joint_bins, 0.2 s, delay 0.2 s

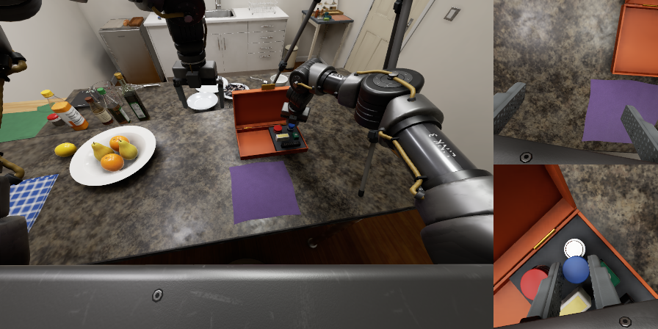R joints 90 11 -107 49 -66 -8 -29, 741 -218 79, 35 -13 -93, -36 -93 0, 29. L joints 126 7 -130 78 -64 42 -22, 599 139 282, 0 0 -100, 0 -100 0, 110. Torso joints 925. Base. Head 0 54. Camera 123 -1 601, 59 0 -81, 0 -100 0

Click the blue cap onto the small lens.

125 123 124 111 132 135 119 0 128 128 129 129 128 128 129 255 128 128 128 128 128 128
